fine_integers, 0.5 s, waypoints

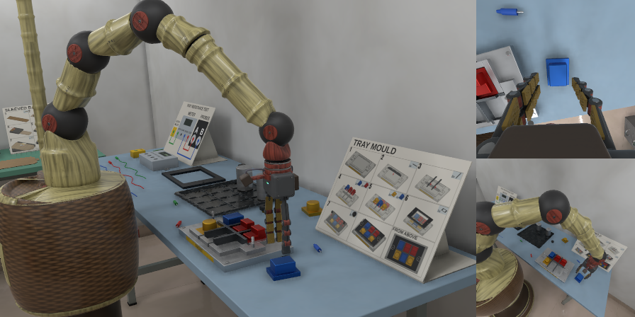R 471 -488 888, -1 1 -100, -11 -99 -1, 63. Base. Camera -35 -1548 1376, 35 91 -23, 92 -37 -7
47080,-48818,88797,-31267,1787,219,6347,0,0,0

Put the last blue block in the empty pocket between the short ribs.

47142,-49327,84445,-31294,1910,175,6345,1,-2,0
